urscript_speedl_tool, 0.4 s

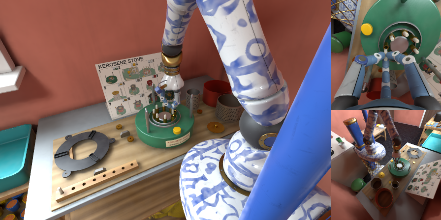R 18 419 621, 0 100 0, -41 0 91, 5, tips 0 -10 146, 9 5 146, -9 5 146. Base. Camera 1366, -2 58 81, 100 3 0

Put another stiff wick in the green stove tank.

speedl(in_tool([0.007, -0.002, 0.012, 0.00, 0.00, 0.00]), a=5)
rq_move(255)
set_thumb([0.000, 0.000, 0.000])
set_index([0.000, 0.000, 0.000])
set_middle([0.000, 0.000, 0.000])
set_base([0.000, 0.000, 0.000])
